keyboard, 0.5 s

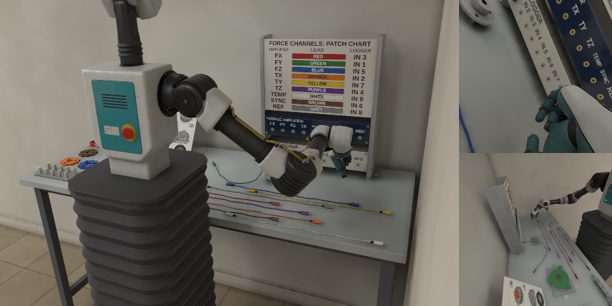R 379 641 1377, 30 95 7, -6 -6 100, 10, tips 18 29 106, 17 65 108, 6 44 74, -10 40 66, -22 39 60. Base. Camera 736, -2 36 93, 100 5 0

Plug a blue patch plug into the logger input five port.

> d16 f23 s36 k2 e19 j4
